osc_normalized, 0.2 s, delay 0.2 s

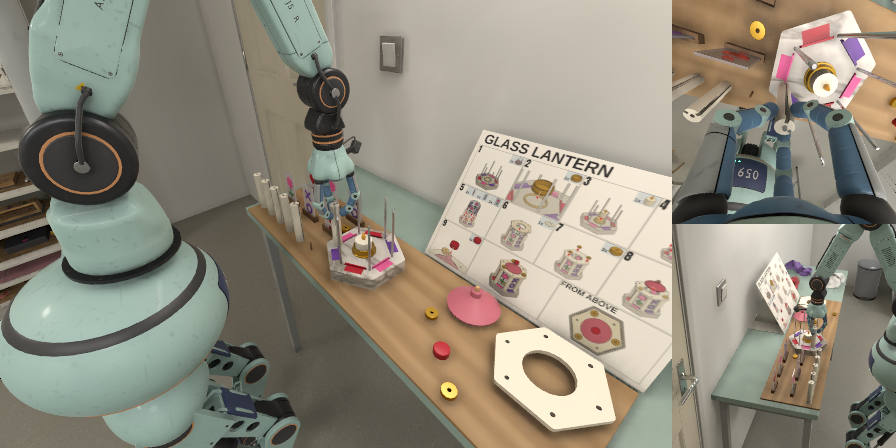R 340 -43 137, 0 -1 -100, -23 -97 1, 17, tips 0 -16 146, 14 9 146, -15 8 146. Base. Camera 28 -536 513, 44 69 -58, 81 -58 -7

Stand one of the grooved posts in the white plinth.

[0.000, 0.000, 0.000, 0.000, 0.000, 0.000, 0.98, 0.000, 0.000, 0.000, -0.001, -0.007, -0.002, 0.000, 0.000, 0.000, 0.000, 0.000, 0.000]
